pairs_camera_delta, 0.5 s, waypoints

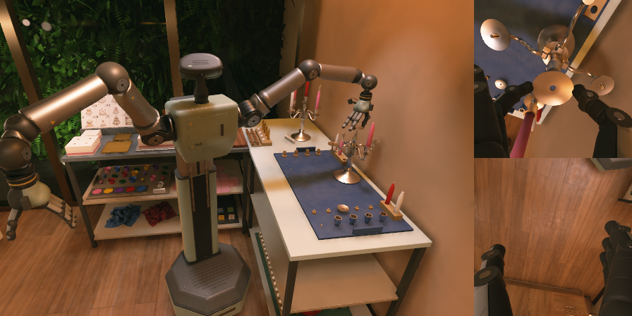R -550 195 790, -1 88 48, 89 -21 40, 126, tips 0 -75 145, 23 74 147, 0 74 147, -23 74 147. L 662 -173 1514, -3 89 45, 88 -19 44, 51, tips 0 35 145, 23 -93 137, 0 -33 146, -23 -93 137. Base. Camera 914, 1 -88 -48

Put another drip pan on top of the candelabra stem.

R: position x=+0 y=+0 z=+0 rotation rx=+0.0 ry=+0.0 rz=-0.1 | L: position x=-2 y=+9 z=+9 rotation rx=-0.4 ry=+0.1 rz=-0.1 grip=-15 thumb thumb_x=+0 thumb_y=-4 thumb_z=-1 index index_x=+0 index_y=-4 index_z=-4 middle middle_x=+0 middle_y=+6 middle_z=-1 ring ring_x=+0 ring_y=-3 ring_z=-3 | base forward=+0 left=+0 turn_left=+0.0
